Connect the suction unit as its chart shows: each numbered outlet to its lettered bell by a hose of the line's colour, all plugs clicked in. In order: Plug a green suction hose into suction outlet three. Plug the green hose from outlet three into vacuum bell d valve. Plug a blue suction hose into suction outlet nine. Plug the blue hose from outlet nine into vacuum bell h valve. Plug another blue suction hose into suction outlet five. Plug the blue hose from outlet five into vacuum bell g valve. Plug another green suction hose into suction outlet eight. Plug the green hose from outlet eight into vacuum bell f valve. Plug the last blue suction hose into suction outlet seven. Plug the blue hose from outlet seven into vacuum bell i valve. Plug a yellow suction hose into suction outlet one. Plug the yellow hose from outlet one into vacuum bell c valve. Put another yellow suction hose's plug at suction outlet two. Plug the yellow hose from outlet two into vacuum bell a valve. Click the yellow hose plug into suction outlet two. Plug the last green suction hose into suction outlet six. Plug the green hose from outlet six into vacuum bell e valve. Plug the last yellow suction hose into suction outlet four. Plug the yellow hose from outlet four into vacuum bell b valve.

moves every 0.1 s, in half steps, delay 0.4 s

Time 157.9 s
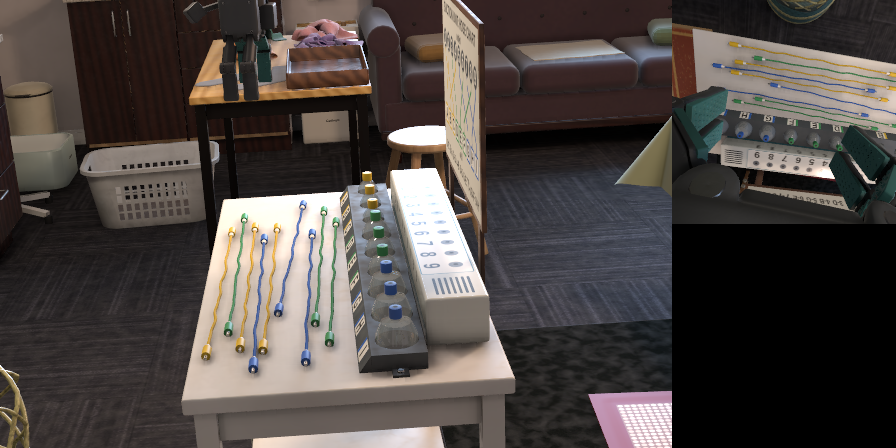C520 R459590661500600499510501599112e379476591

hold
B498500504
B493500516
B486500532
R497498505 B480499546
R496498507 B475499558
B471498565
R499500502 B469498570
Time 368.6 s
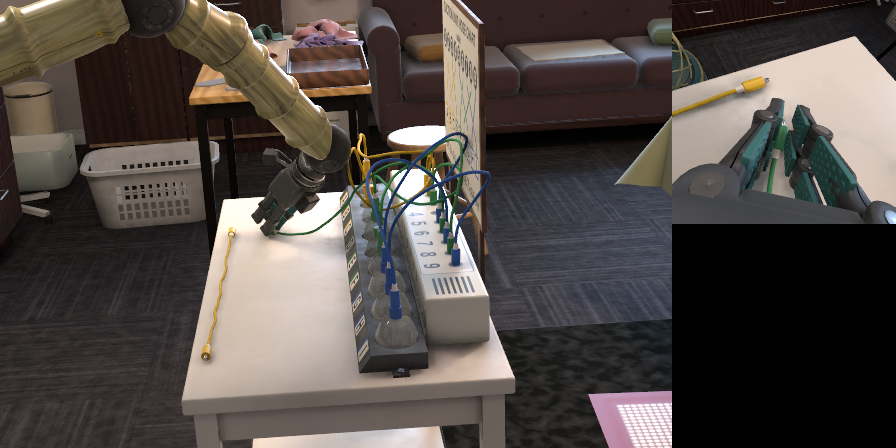C520 R455672749446571546565500576012e425552654

R502430494498486477500
R498434492497482472500
R501438491498480467500
R504442491498478467500
R506442487498478467500
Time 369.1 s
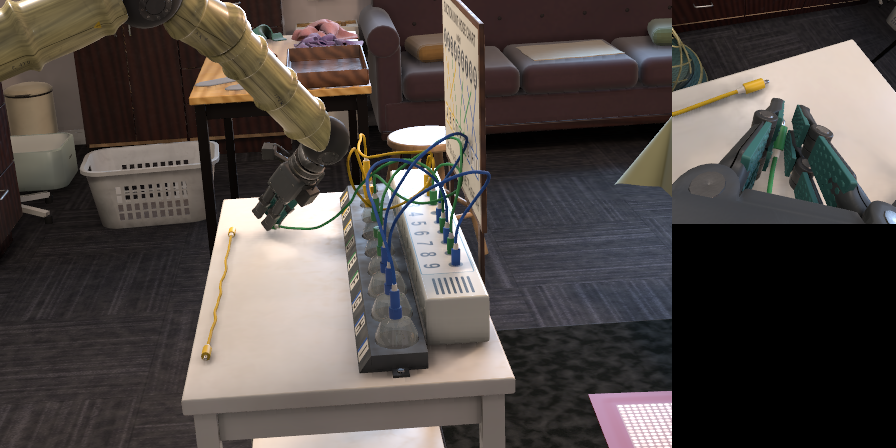C520 R455669748448572546564498576012e424546654

R507442486498480467500
R511446481498480467500
R513450477498478467500
R518454473499478468500
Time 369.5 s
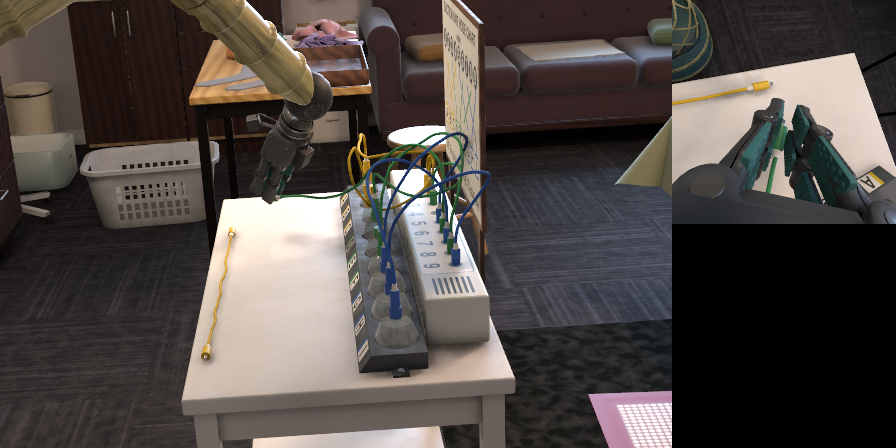C520 R456654746461584538549484586012e416529655

R523458469499480468500
R528466466498480467500
R533474462498480467500
R537484460498480467500
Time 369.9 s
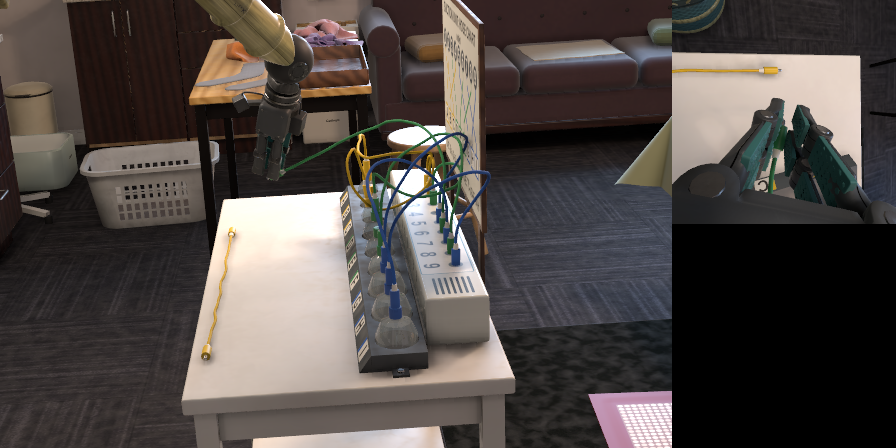C520 R458642742478592532530475592012e407514654

R539490456498480467500
R540494455499480466500
R540496455499480466500
R540498455499480466500
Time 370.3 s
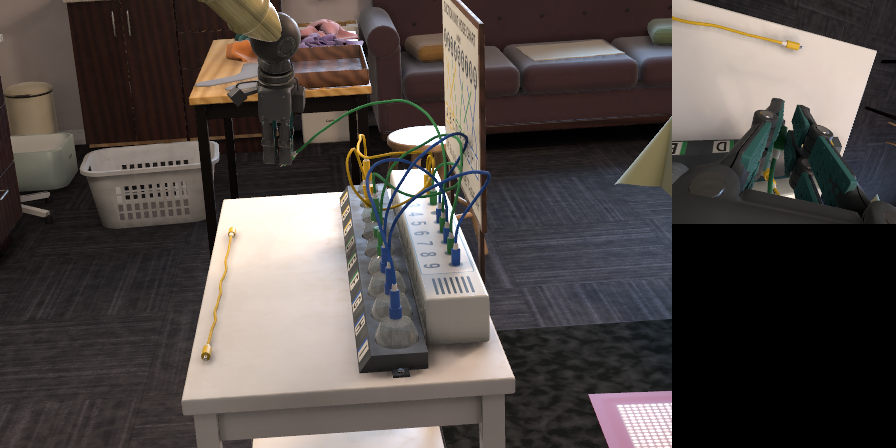C520 R464635734496596529509471595012e400504651

R542498456498480467500
R542502456498480467500
R543504454499480466500
R543504454499480466500
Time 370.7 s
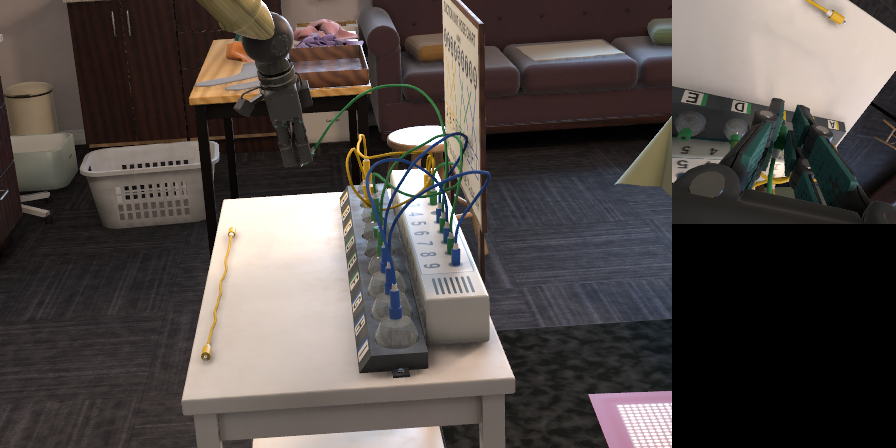C520 R473633724515594529487473595012e397499646

R543506454498480467500
R544508455499480468500
R547510455501480467500
R545512453499480466500
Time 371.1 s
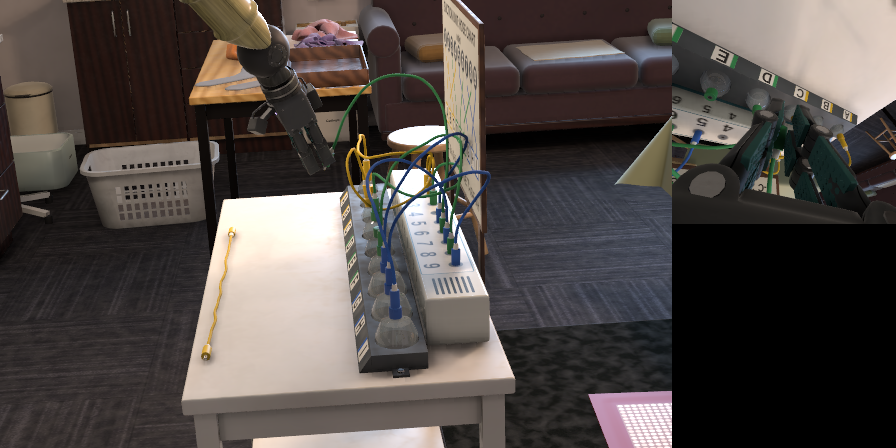C520 R482633715533589532466479592012e397498641

R544516455499482468500
R540526462499490480500
R534536467500496493500
R519526482
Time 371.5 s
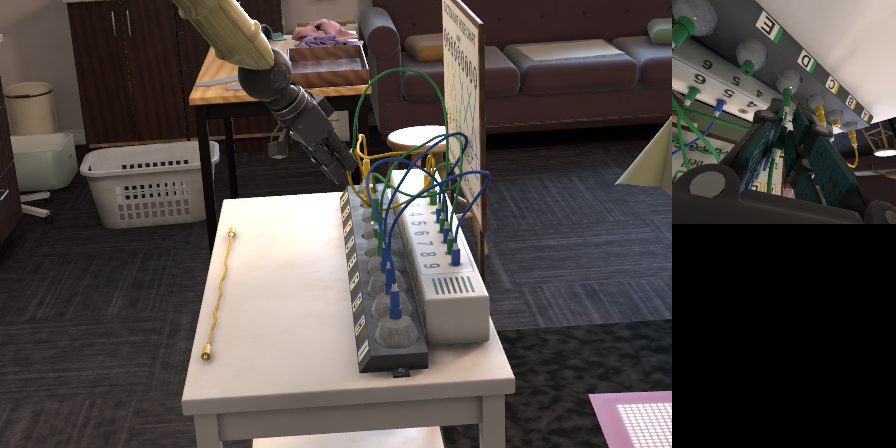C520 R492635705548579538448491585012e401499635

hold
hold
hold
R500500500
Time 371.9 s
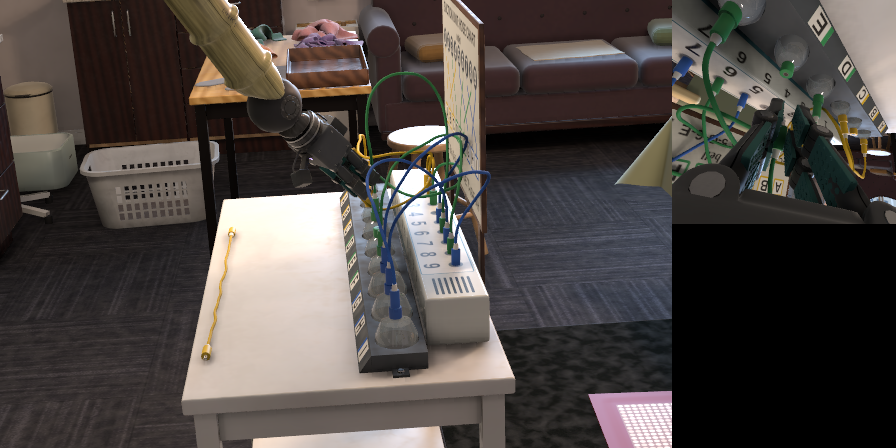C520 R501641696556571543440500580012e407505630

hold
hold
hold
R499530502495500504500
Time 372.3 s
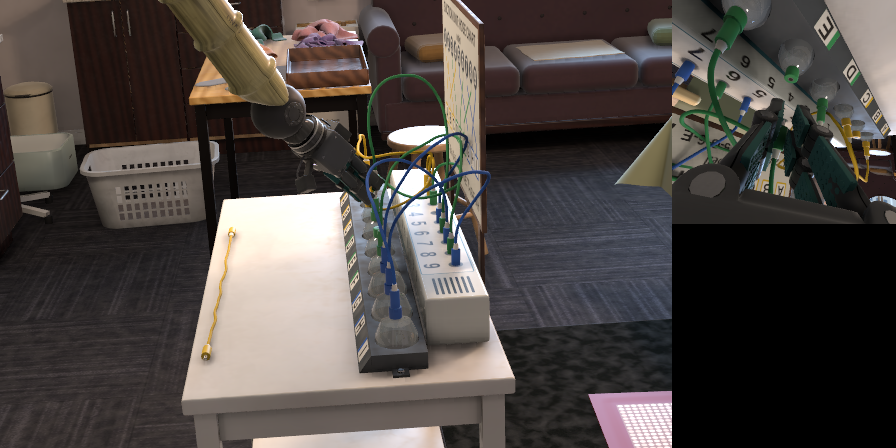C520 R501641695556571543440500580012e408506629

R500560500490500508500
R502562501493500507500
R502542501
R498524499
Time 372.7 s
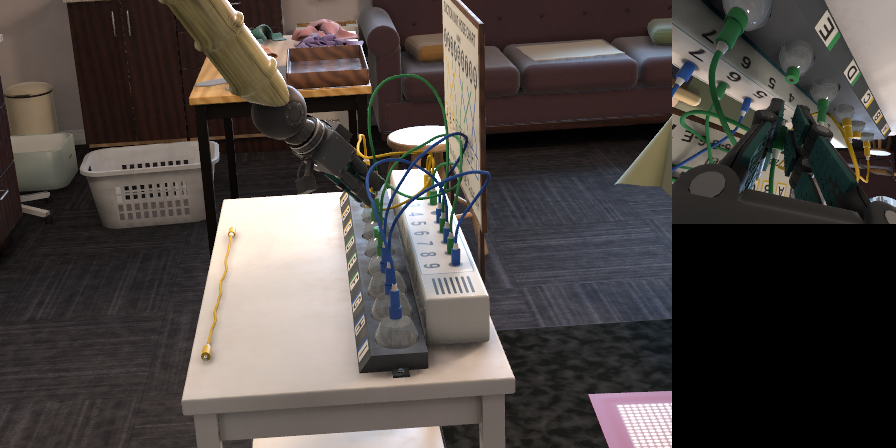C520 R501641695556571543440500580012e408506629

R496518499
R499518502
R500520500
R500520500
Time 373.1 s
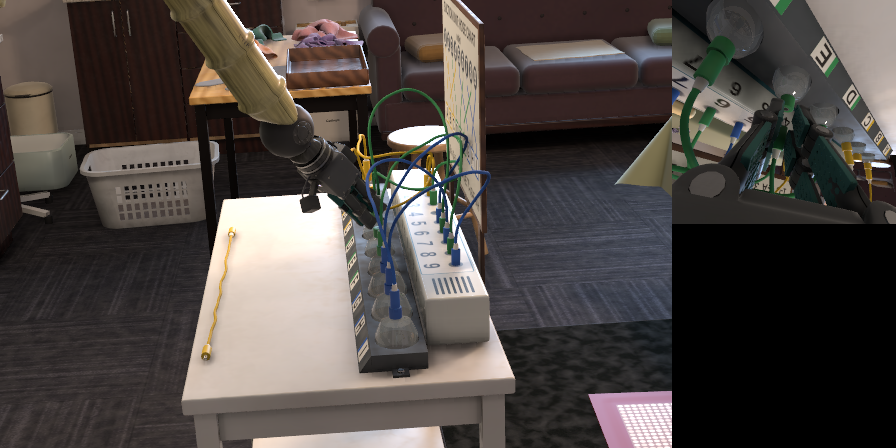C520 R502653695553575540440500580012e412513633

R497526501
R497530501
R497530501
R497524501497500505500
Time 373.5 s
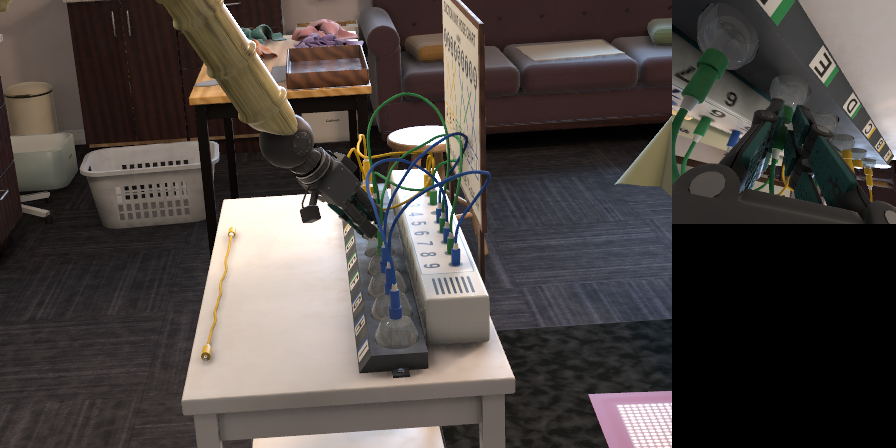C520 R502656695553575540440501580012e413515634

R499522502
R499512502
R499504502
R499502502
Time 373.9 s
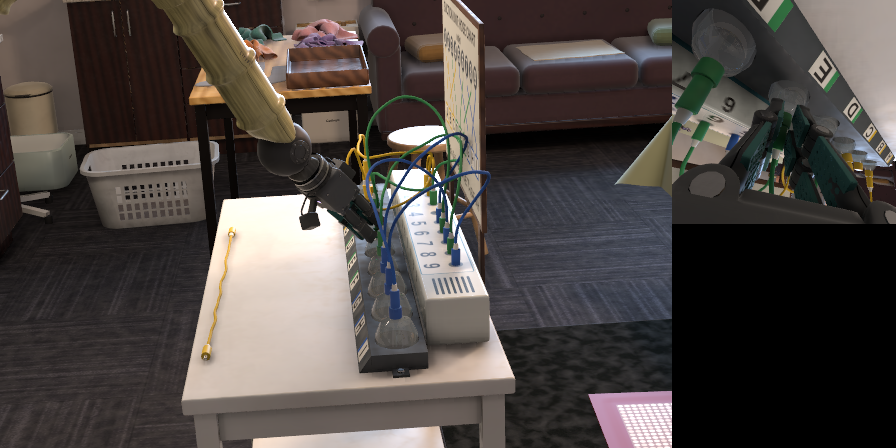C520 R501658695555573541440501580012e414517636

hold
hold
hold
R498504499499500502512
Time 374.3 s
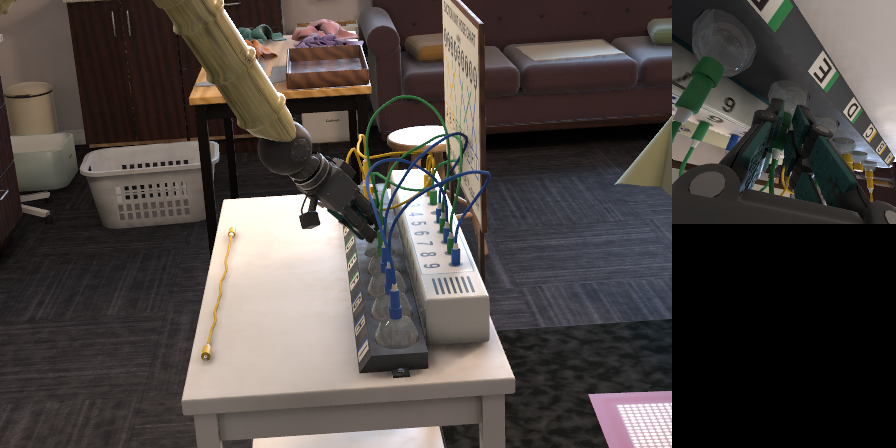C520 R501658695554574540440501580012e414516636

hold
hold
hold
R500498500
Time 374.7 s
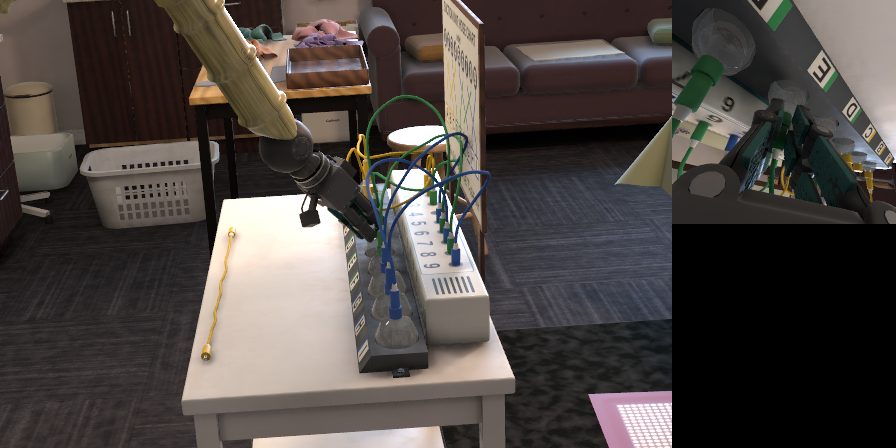C520 R501658695554575540440501580012e414516636

hold
R497496498
R480474487
R460448478
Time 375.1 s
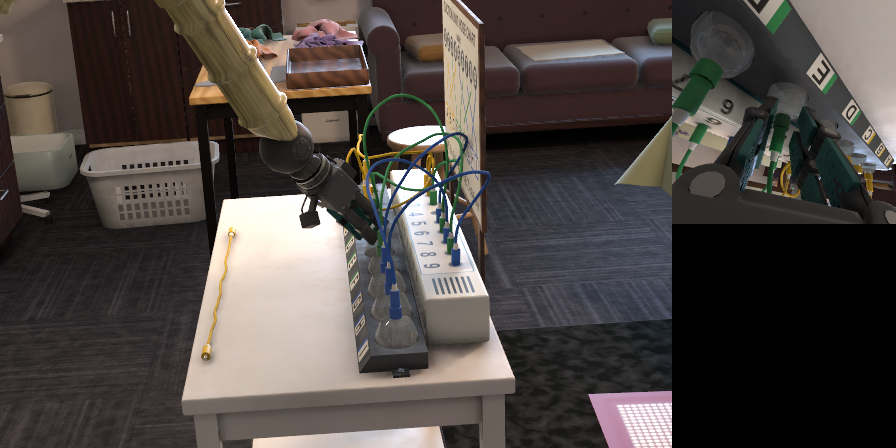C520 R501659695553575539440501580025e414516636

R440436479502502504500
R431440488505506511500
R439454498508512520500
R446468505513516528500
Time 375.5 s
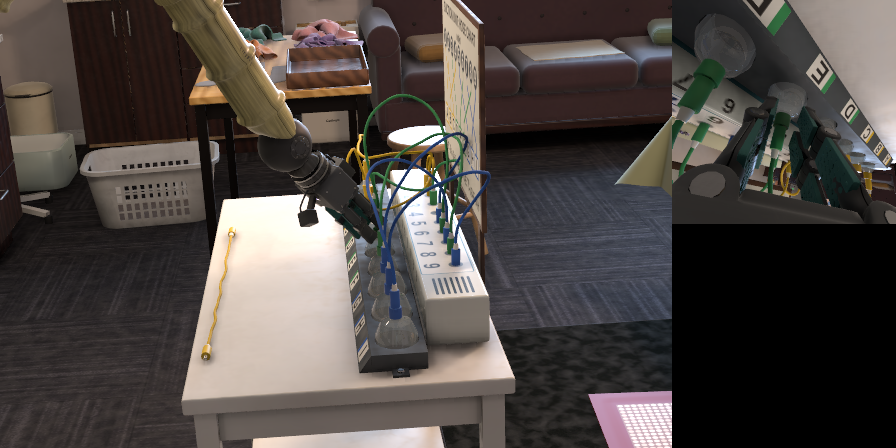C520 R500657694553575539440501580025e412514635

R449474512515520532500
R448476513515520532500
R447476518513518531500
R446478519515518532500
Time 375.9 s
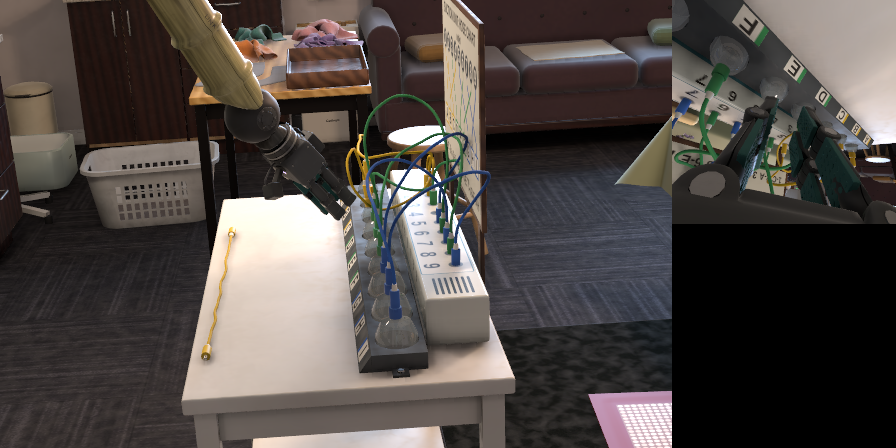C520 R487644691550577539444494583025e403501628

R451480520515520532500
R452482521515520532500
R448484523515518532500
R447486525515518532500
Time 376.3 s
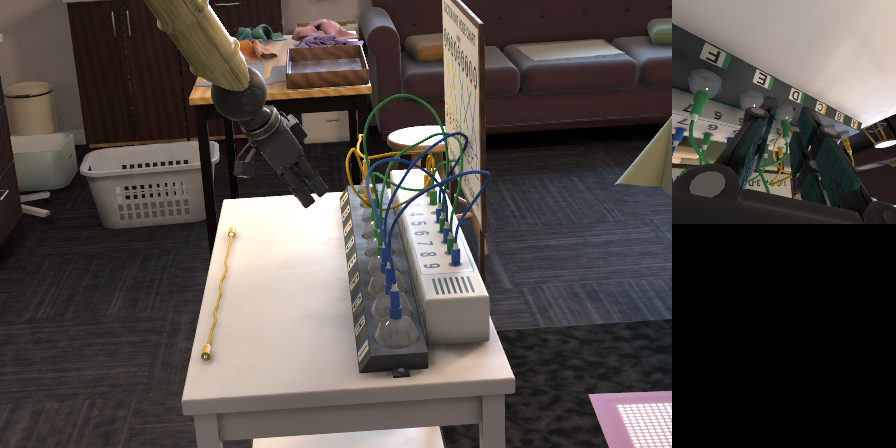C520 R475639693538583542461474588025e401497618

R451486523515518532500
R452488526515518532500
R453488527515520532500
R453490527515520532500
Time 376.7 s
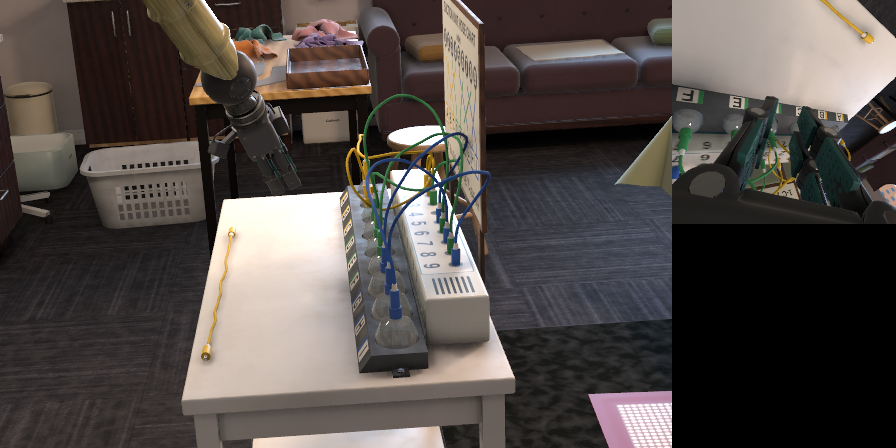C520 R464635698525585546482457589025e400496610

R455490528515518532500e518524462
R457492529516518530500
R458494530516520530500
R459494533515520532500
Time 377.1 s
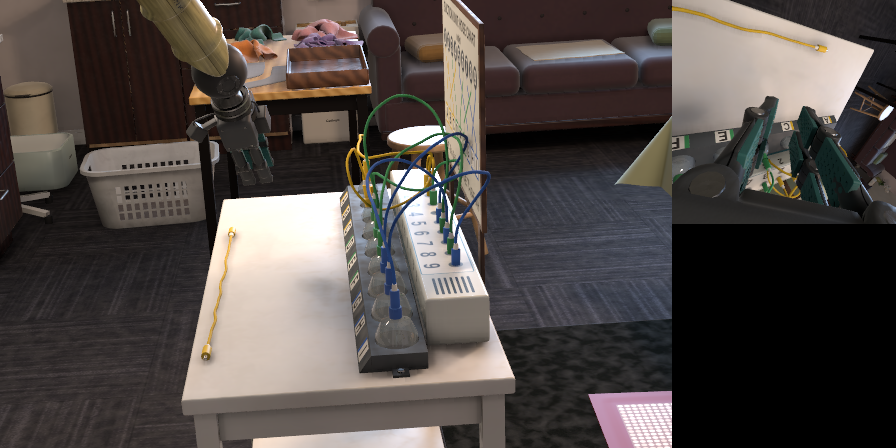C520 R454632703513584553506446584025e401497603

R461496537515518532500
R465500539516518530519
R469504539516520530500
R472506542515520532500
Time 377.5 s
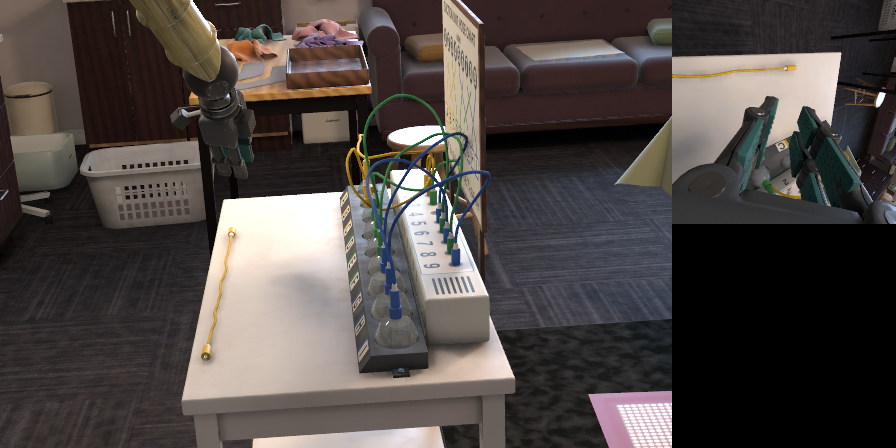C520 R444630709503579561531442575025e404501596

R479508546516520530500
R485512548514520529500
R492518548516518530500
R499520548516518530500
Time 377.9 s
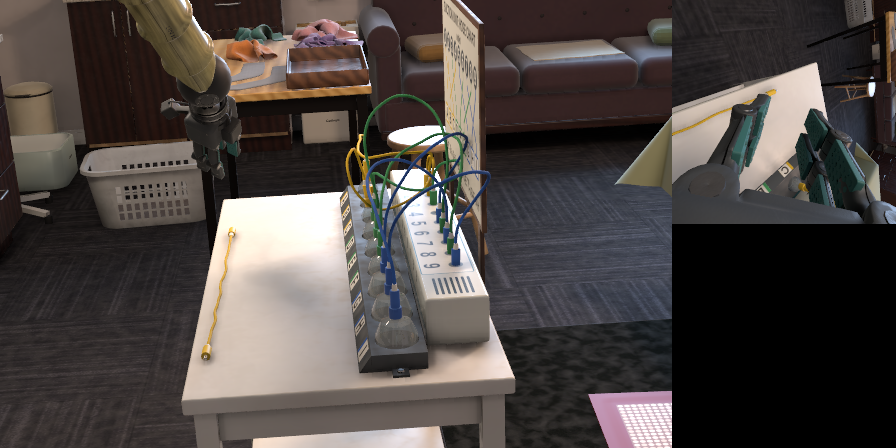C520 R437630718495572569555444562044e410509592

R503526545516520530500
R503528545516520530500
R504534541516520530500
R503538538514520529500
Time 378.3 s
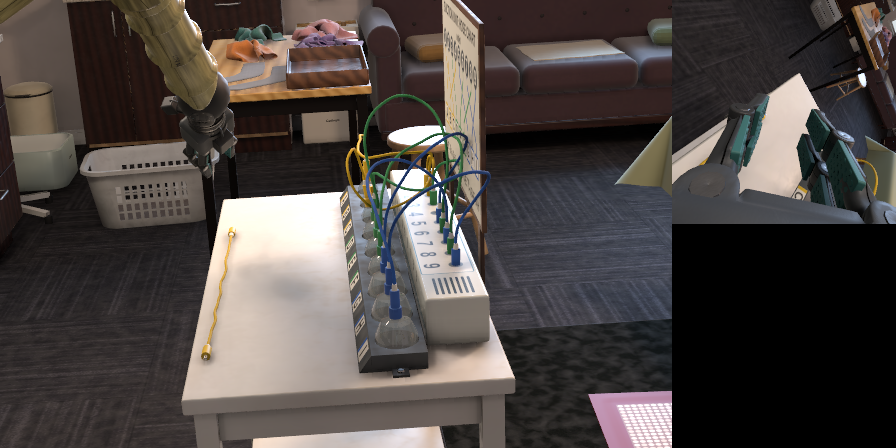C520 R433632728490562578575453547044e419523590

R503544531514520529500
R503546528516520530500
R505548518516520527500
R505550511514518526500
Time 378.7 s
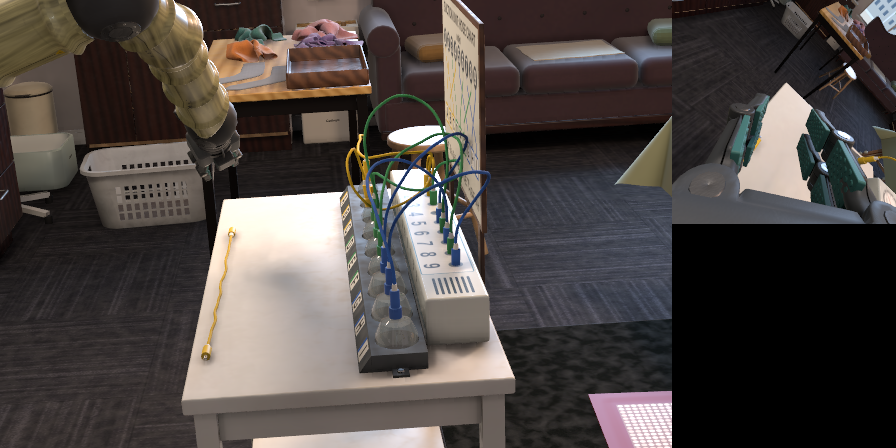C520 R434638738489551585590468531044e428545587

R504550505512516522500
R502554501511514519500
R501542498508510513500
R501522498
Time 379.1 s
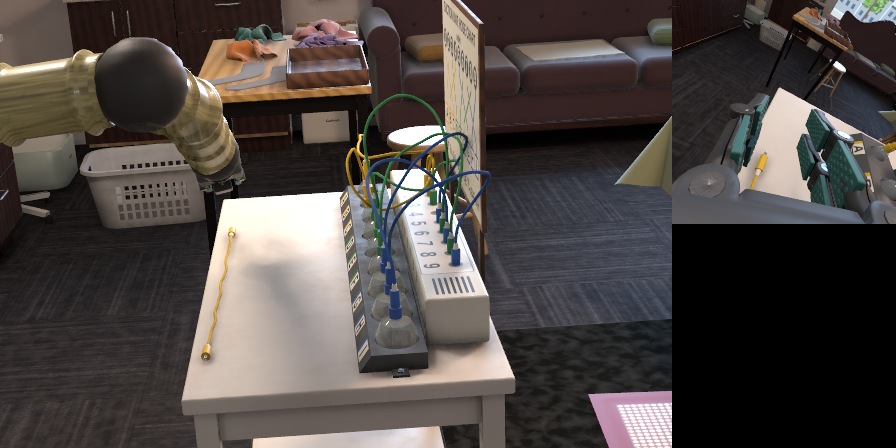C520 R434647744492540591598486514044e433573582

R500504500
hold
hold
hold
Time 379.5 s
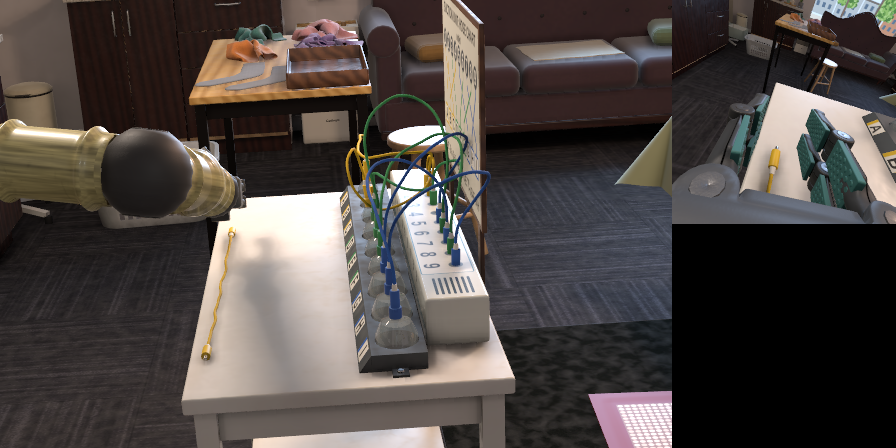C520 R435657745496532594600500504044e432598577

hold
R500502500
hold
hold
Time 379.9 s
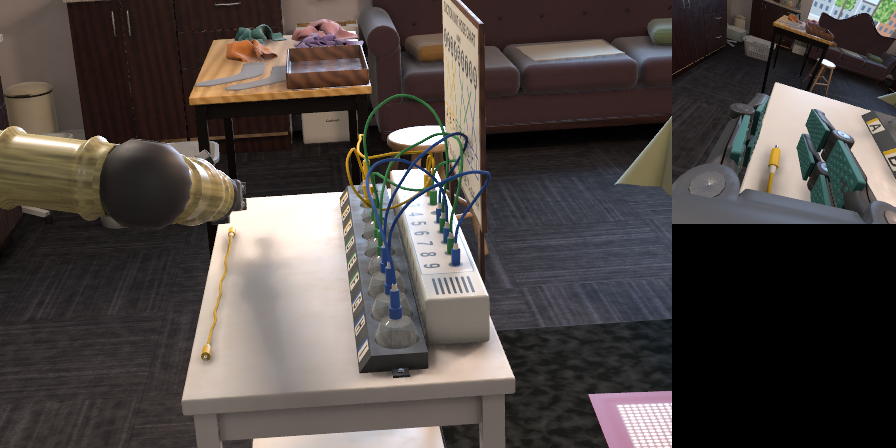C520 R435658745496532595600500504044e432599576

hold
R502526504500502500480
R506550509500504500500
R506554509
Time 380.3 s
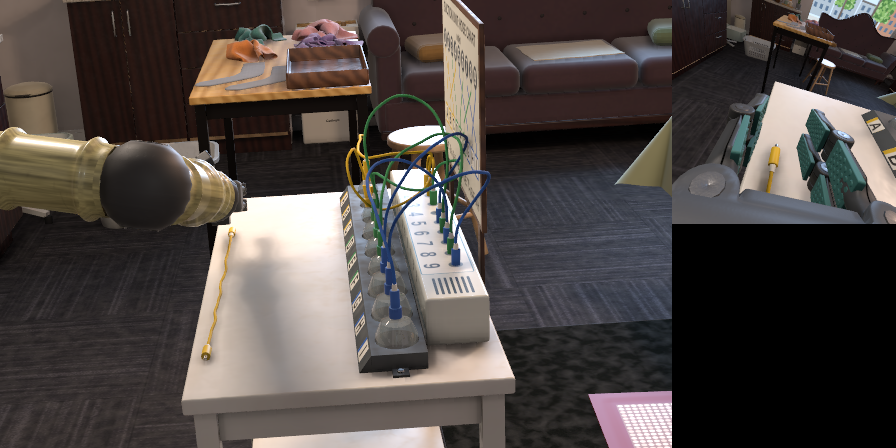C520 R435658745496532595600500504044e432600576

R504540505
R499530502
R497522501
R500516500
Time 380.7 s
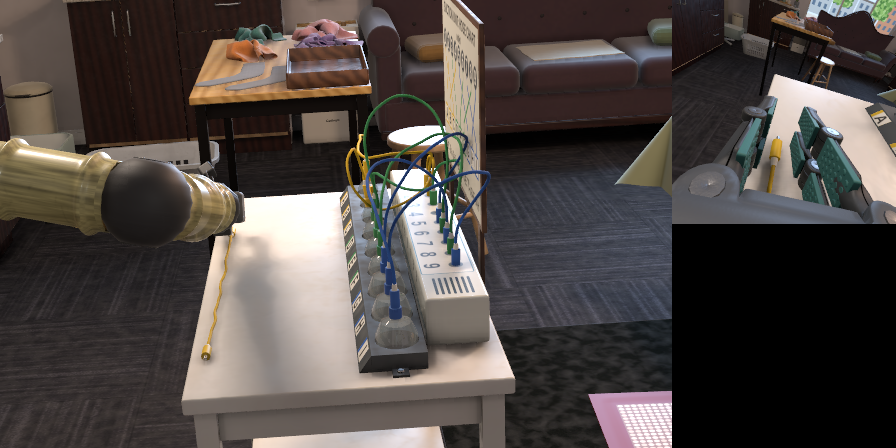C520 R436665746498532595600500502023e432605577

R500508500
R500508500
hold
R500508500498500499490
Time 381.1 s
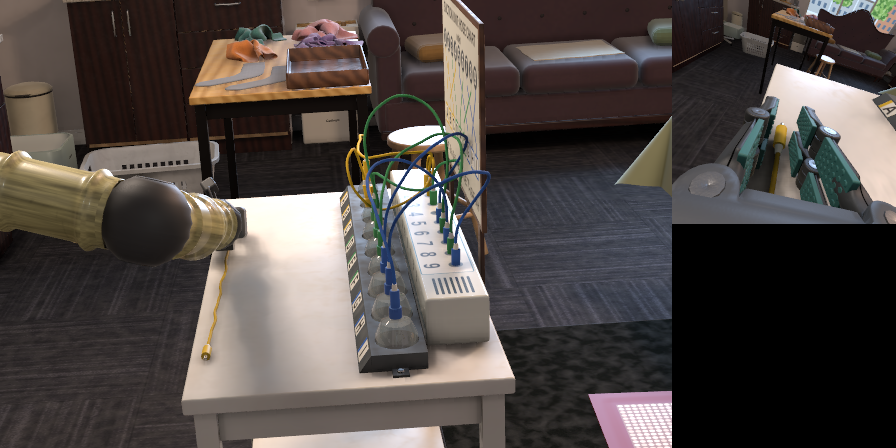C520 R436671746498532595600500502024e431612578

R500508500498500499490
R500508500497500501490
R504506501498500499486
hold
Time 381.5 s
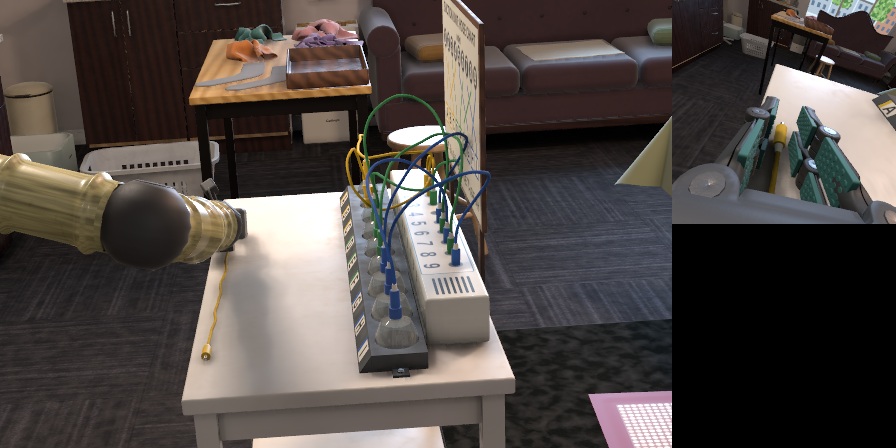C520 R436671746498531595600500502023e430613578

hold
hold
hold
R507478500494498498500
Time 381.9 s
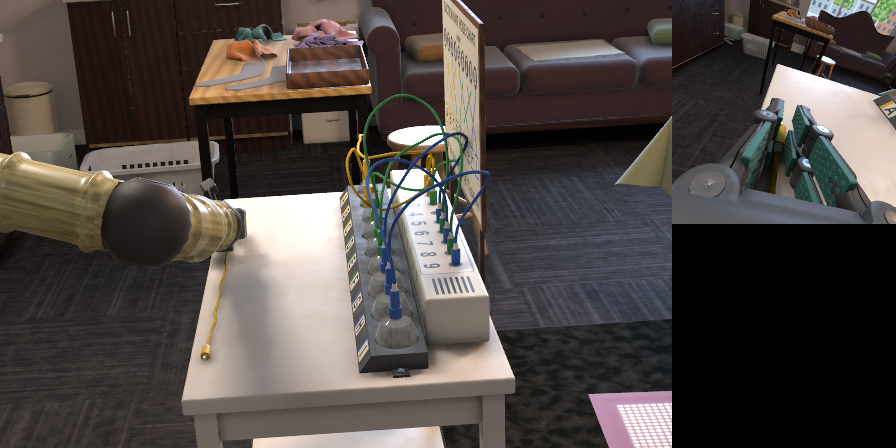C520 R436671746497531595600500503013e431612578

R513448502489496495500
R512434503486494493500
R507442504484492492500
R507450504484492492500
R507454504484492492500
